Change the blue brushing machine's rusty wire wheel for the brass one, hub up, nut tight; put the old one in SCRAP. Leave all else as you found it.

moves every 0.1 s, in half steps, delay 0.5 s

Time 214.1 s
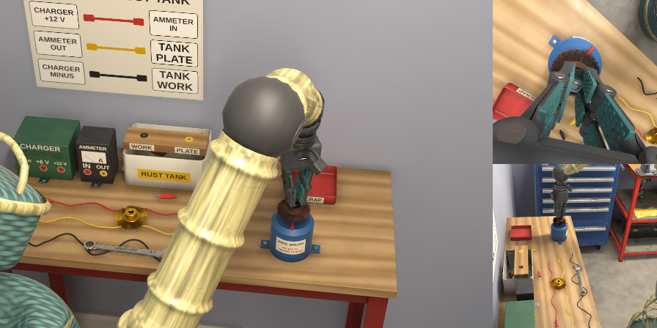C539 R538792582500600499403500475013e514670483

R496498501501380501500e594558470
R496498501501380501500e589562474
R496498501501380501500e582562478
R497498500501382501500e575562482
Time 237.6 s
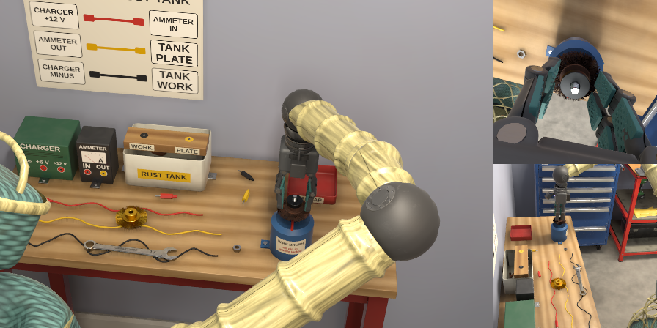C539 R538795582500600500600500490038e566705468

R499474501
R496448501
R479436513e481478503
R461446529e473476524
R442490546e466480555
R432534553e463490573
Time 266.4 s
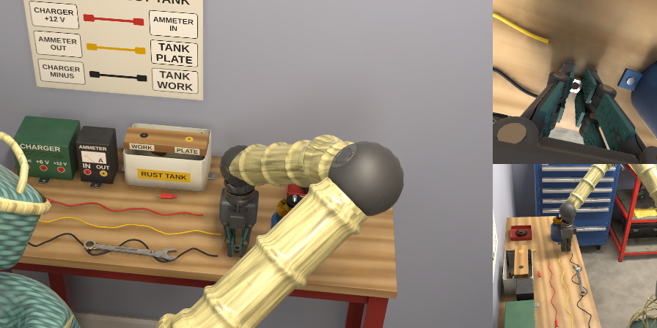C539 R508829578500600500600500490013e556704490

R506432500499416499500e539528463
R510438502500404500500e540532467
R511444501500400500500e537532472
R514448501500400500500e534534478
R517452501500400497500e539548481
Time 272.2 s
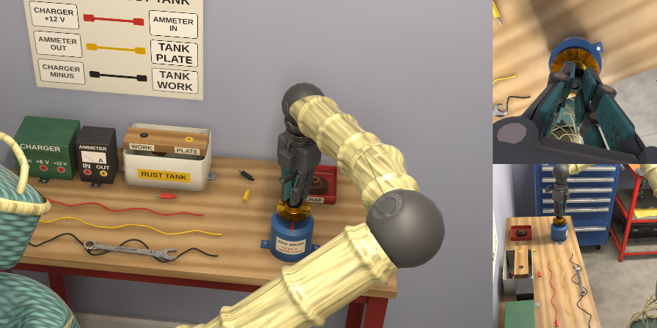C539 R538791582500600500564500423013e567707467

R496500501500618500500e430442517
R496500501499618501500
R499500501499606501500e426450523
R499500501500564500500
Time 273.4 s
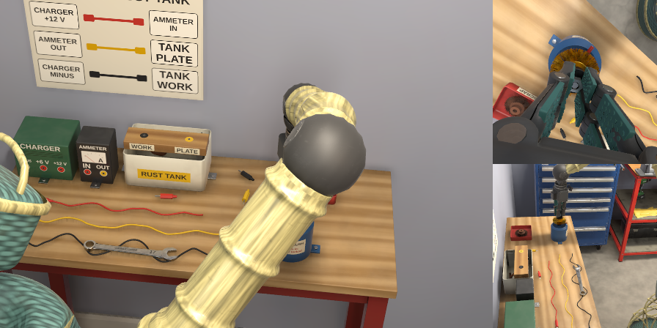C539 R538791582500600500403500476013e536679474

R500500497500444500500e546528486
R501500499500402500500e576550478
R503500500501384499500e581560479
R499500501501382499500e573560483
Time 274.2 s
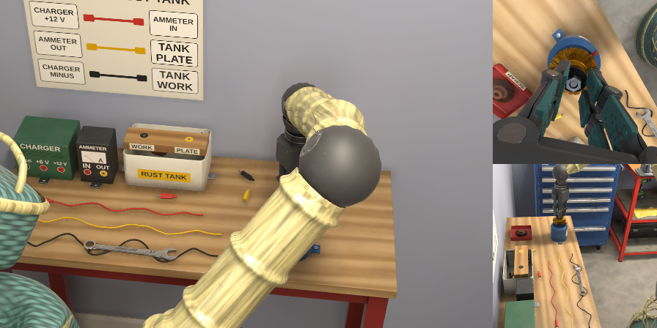C539 R538791582500600500420500440024e545685471

R500500500500388500500e543552497
R497500500501390499500
R499500501501392499500e533546498
R499500499500394500500
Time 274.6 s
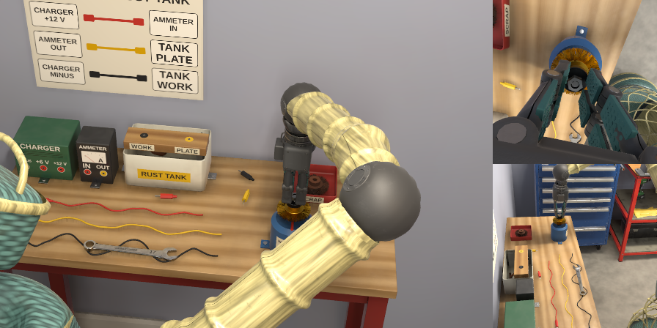C539 R538791582500600500495500400024e559697468

R500500500500394500500e527542500
R500500500501392499500
R497500500501392499500e521534503
R497498500500394500500
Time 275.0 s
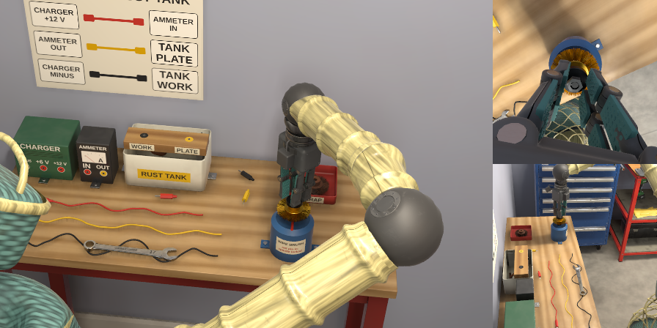C539 R538791582500600500571500430024e568708467

R499500499499396499500e517532504
R500500500501398499500
R500500500501398499500
R497498500500396500500e511524503
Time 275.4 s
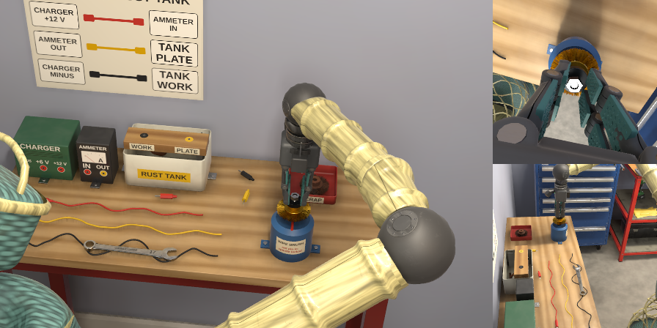C539 R538791582500600500600500503024e574717467

R497498500500396500500
R500500500501398499500e513526502
R500500500501398499500
R499500499500396500500
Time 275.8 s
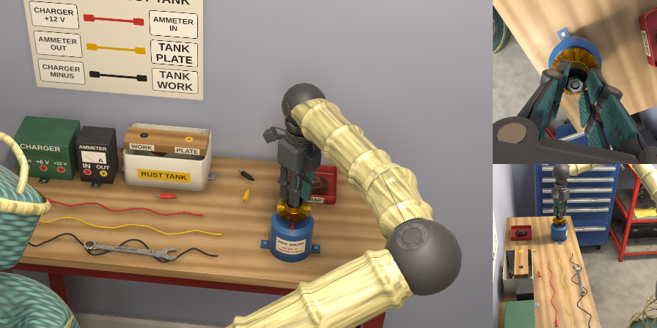C539 R538791582500600500568500573024e578724468

R497500500500396500500e508522503
R499498501501396499500
R500498500501396499500e508520503
R499498499500398500500
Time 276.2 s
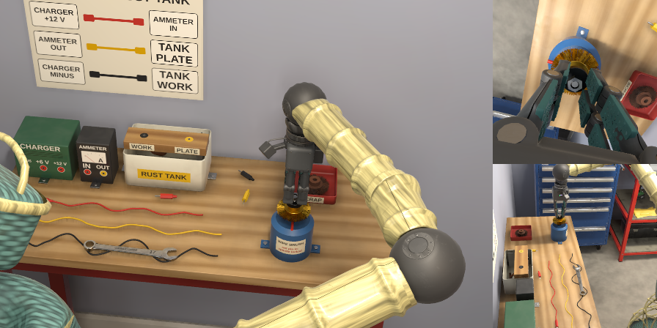C539 R538791582500600500497500600024e580729468

R499500499500398500500
R499500501501396499500e505518503
R499500501501410499500
R499500499500448500500
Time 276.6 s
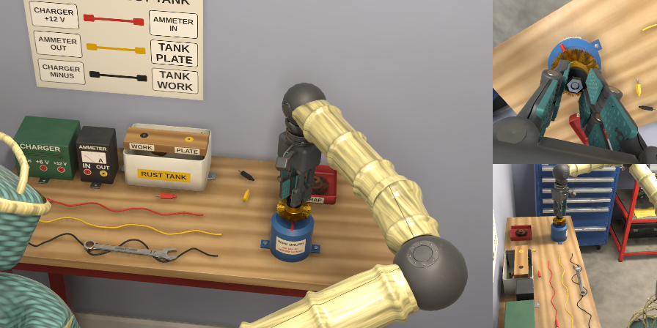C539 R538791582500600500427500569024e582733469

R499498499500484500476
hold
hold
R499500501
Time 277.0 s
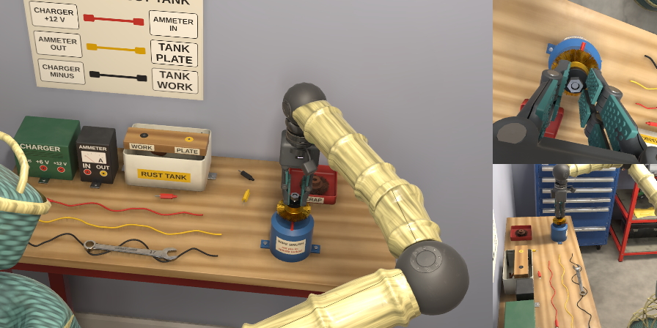C539 R538791582500600500400500498024e583737470

hold
hold
R500500500500512500500
R500500500500552500500e499496499
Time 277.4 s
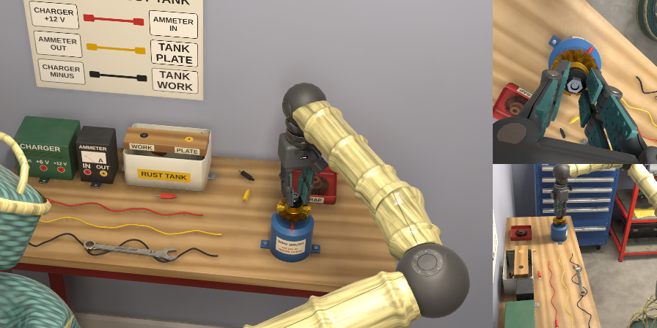C539 R538791582500600500403500475024e584738470

R500500500500588500500
R500500500499602501500
R500500500499604501500e496488498
R500500500499602501500
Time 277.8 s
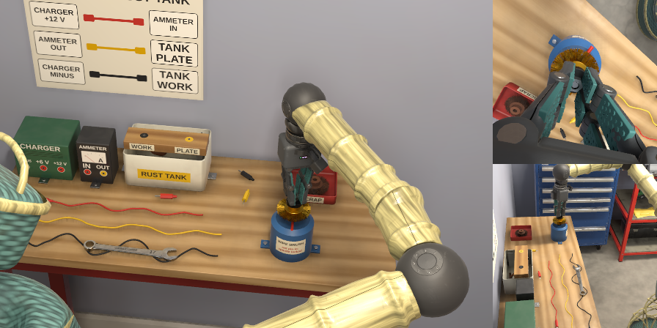C539 R538791582500600500403500475013e583738470

R500500500500602500500
R499500499499604499500e492480499
R500500500497604500500
R500500500499604501500
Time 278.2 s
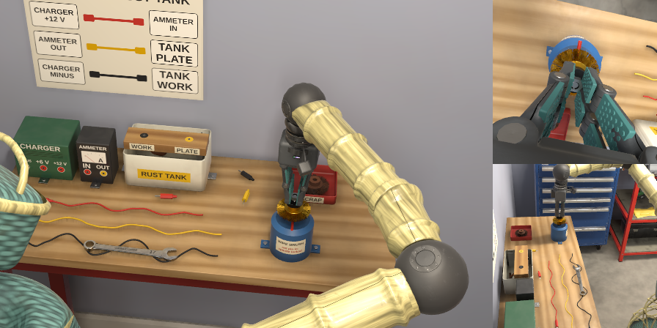C539 R538791582500600500405500530013e582735469

R500500500500604500500e492480497
R499500499500602500500
R500500500499602501500
R500500500499604501500e489478499
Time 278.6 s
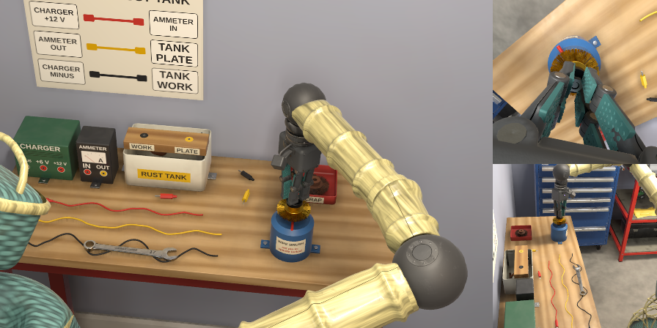C539 R538791582500600500453500588013e581732469

R499500499500604500500
R499500499499602501500e486474499
R500500500499604501500
R499500501499606501500e482468500
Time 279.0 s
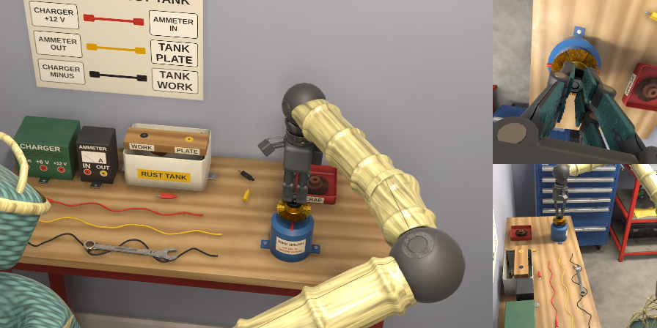C539 R538791582500600500529500596013e579727468

R499500501499608501500
R500500500499608501500e479466500
R499500499499608501500
R497500500499608501500e473462503
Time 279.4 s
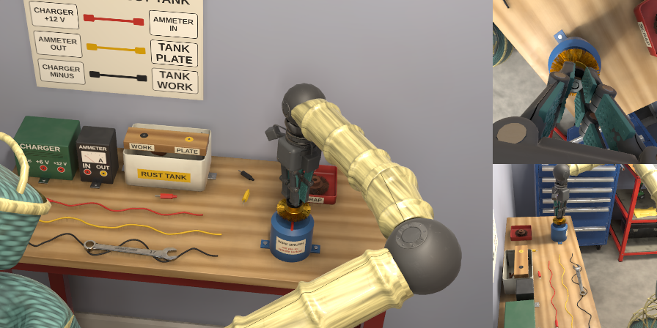C539 R538791582500600501588500548013e576722467

R497500500499608501500
R499500501499608501500e466456504
R499500501499610501500e463454506
R499500501499612501500e457450506
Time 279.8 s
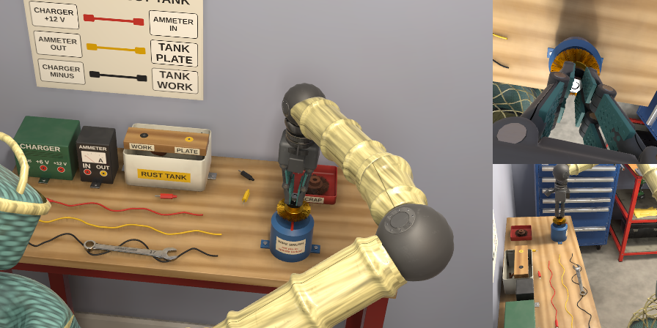C539 R538791582500600501595500470013e572714467

R497500500497614500500e451446508
R497500500497614500500
R497500500500616500500e437442513
R497500500500618500500
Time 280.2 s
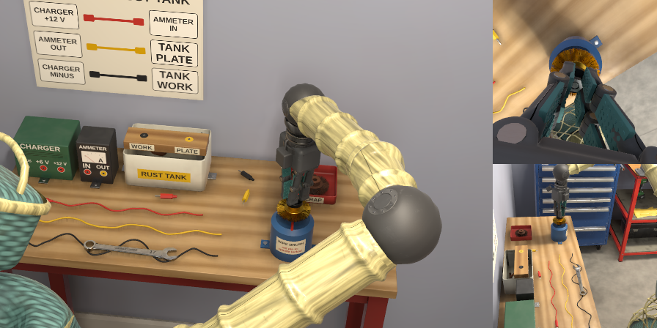C539 R538791582500600500543501410013e565705467

R499500501499618501500e425442521
R499500501497600500500e434454522
R499500501499554499500
R499500501500516500500
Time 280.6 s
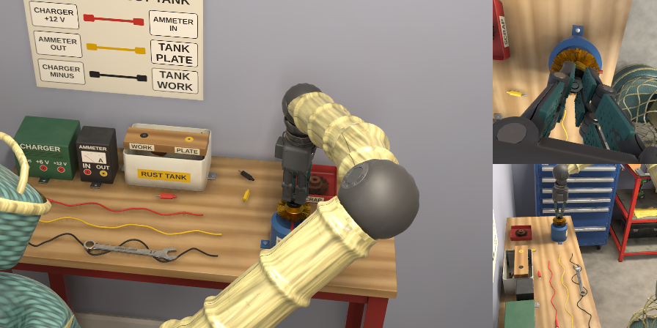C539 R538791582500600500460500408013e555693469

hold
hold
R499500501500498500511
hold
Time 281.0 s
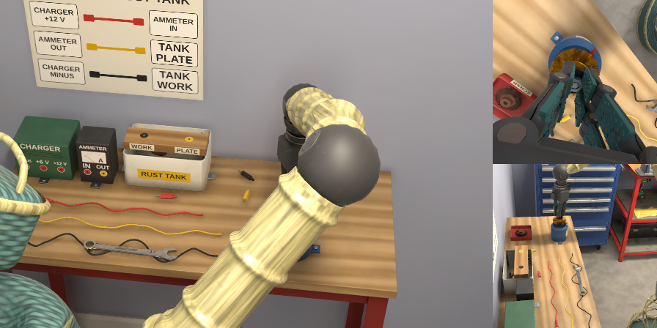C539 R538791582500600500405500469013e540682473

hold
hold
R499498499500482500500
R499498499500436500500e546530486
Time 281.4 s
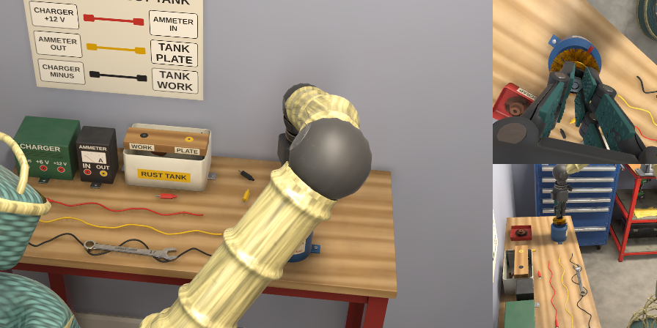C539 R538791582500600500403500476013e538681473

R500500500501398499500e573552480
R503502500501384499500e576560480
R500500500500382500500e569562484
R497498500500384500500e563560490
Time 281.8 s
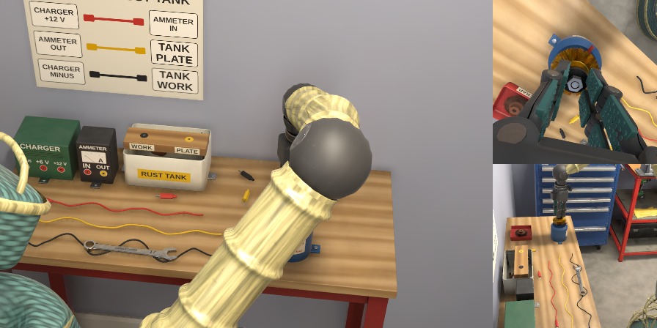C539 R538792582500600500403500475024e538681473

R499500499501386499500e556556491
R499502499501388499500e549554494
R499500501500388500500e543554497
R499498501500390500500
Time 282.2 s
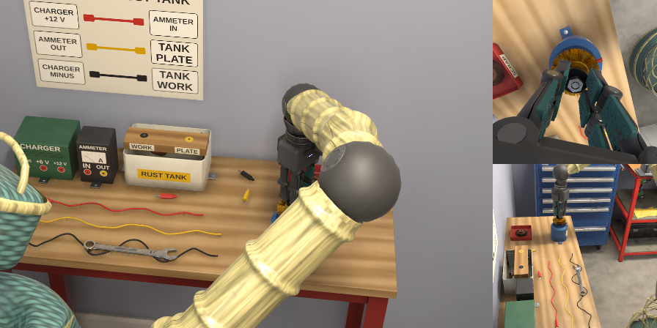C539 R538792582500600500438500421024e551690470

R500500500500392500500e534546499
R499500499501392499500
R500500500501392499500e527540500
R497500500500392497500e525540502
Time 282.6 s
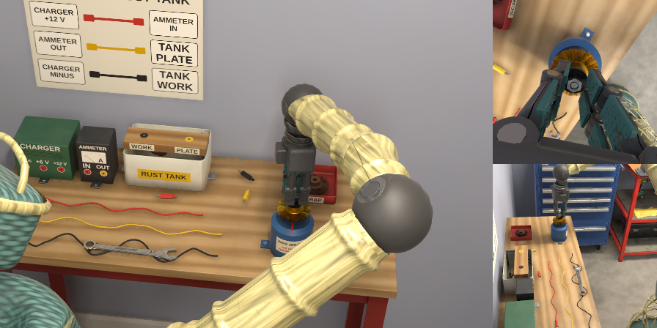C539 R538792582500600500520500402024e563702468

R497500500500392500500
R500500500500392500500e518532503
R500498500501394499500
R499500499501396499500e515530502
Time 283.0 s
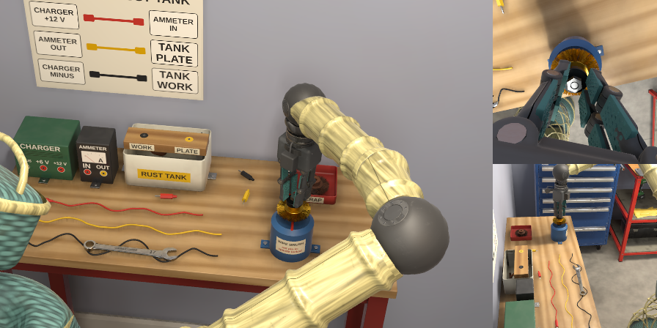C539 R538791582500600500586501448024e571712467

R497500500500398500500
R500500500500398500500e512528505
R500498500501398499500
R499500499501396499500e511526503
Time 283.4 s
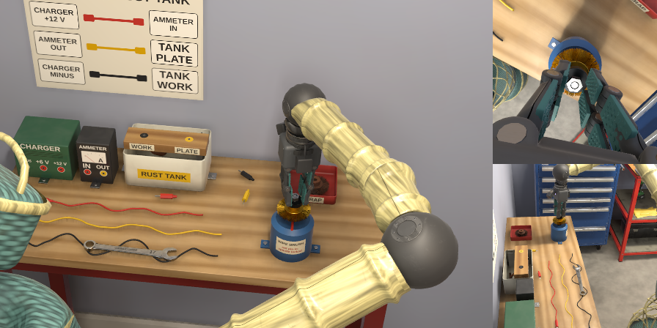C539 R538791582500600500596500527024e576720468

R497500500501396499500
R499500501499398499500e510522505
R500498500499398499500
R499500499500396500500
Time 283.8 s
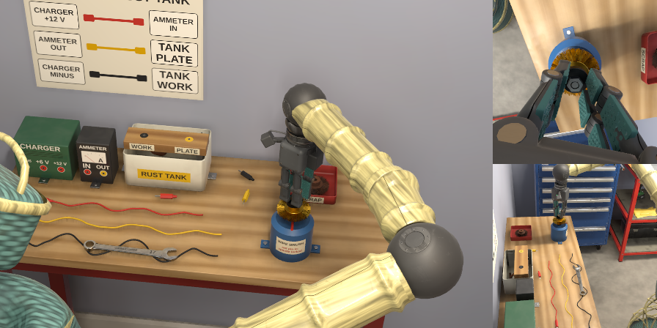C539 R538791582499600500549500587024e579726468

R499500499500396500500e510522499
R497500500501396499500
R499500501501396499500
R500498500500398500500e507518502
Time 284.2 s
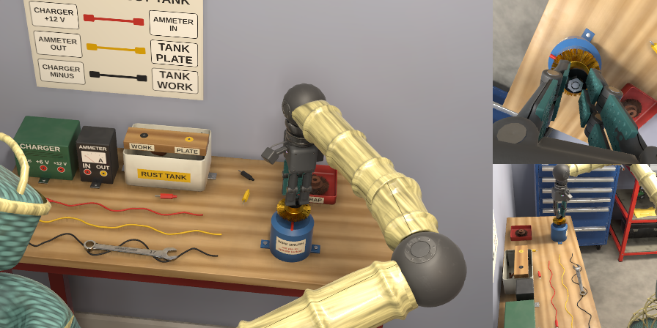C539 R538791582500600500474500597024e581731469

R499498499500398500500
R500500500500416500500
R499500501500456500500
R497498500500488500476
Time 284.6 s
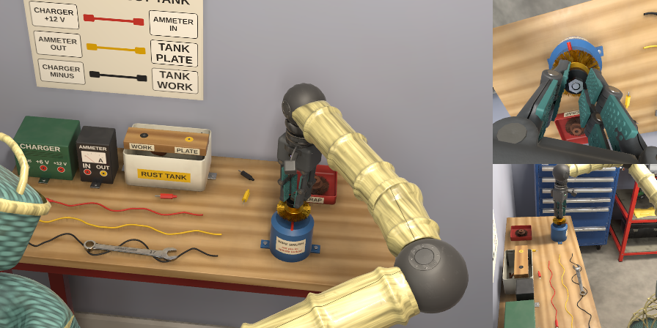C539 R538792582500600500413500550024e582735469

R497498500
hold
hold
hold
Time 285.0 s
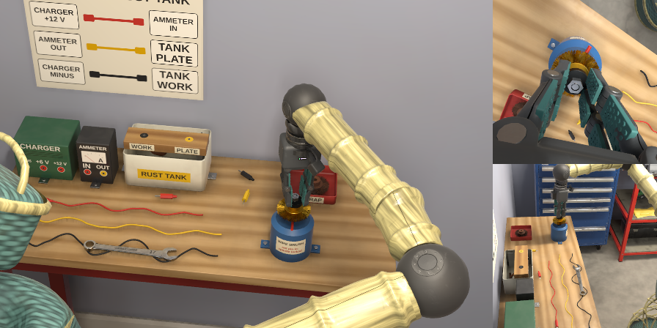C539 R538792582500600500402500480024e584738470

hold
R500500500500520500500
R500500500500562500500e499496499
R500500500500592500500
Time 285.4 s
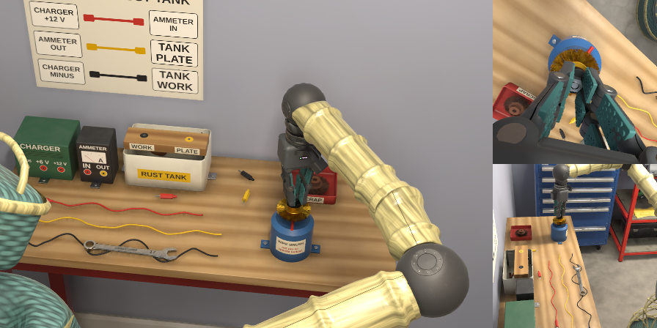C539 R538791582500600500403500475013e583738470

R501500499500602500500
R501500499500604500500e496486496
R501500499499606501500
R500500500499604501500
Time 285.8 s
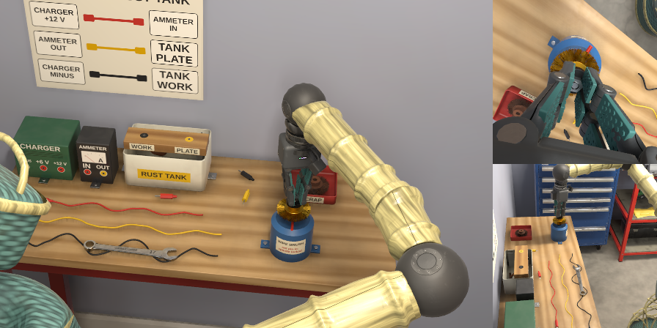C539 R538791582500600500401500487013e583738470

R500500500500604500500e493484498
R500500500500604500500
R500500500499604501500
R500500500499604501500e490478498
